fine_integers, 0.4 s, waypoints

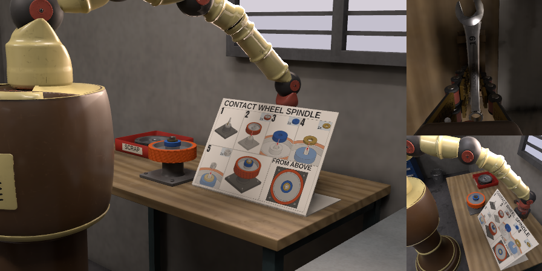R 591 -516 40, 0 1 -100, -93 37 1, 18. Base. Camera -1100 -894 512, 91 36 -21, 36 -93 0
59089,-51612,3974,17567,-26041,-115,1787,0,0,0

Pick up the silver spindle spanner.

61478,-46466,9416,20628,-23729,-86,947,5,-28,0
